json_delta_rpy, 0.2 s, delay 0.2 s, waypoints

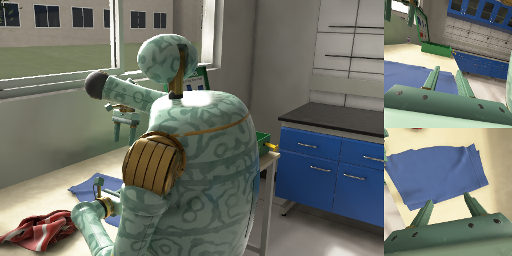R 374 -455 220, 8 16 -98, 89 -45 0, 74. L 251 -207 122, -44 -90 4, -90 44 0, 40. Base. Camera -129 936 684, 15 -95 -27, -99 -17 3

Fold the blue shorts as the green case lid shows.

{"right": {"position": {"x": 0.0, "y": -0.1, "z": 0.0}}, "left": {"position": {"x": 16.7, "y": 33.9, "z": 5.2}, "rotation": {"roll": -0.3, "pitch": 0.0, "yaw": -0.1}, "grip": 0.50}, "base": {"forward": -0.3, "left": -0.4, "turn_left": 0.0}}
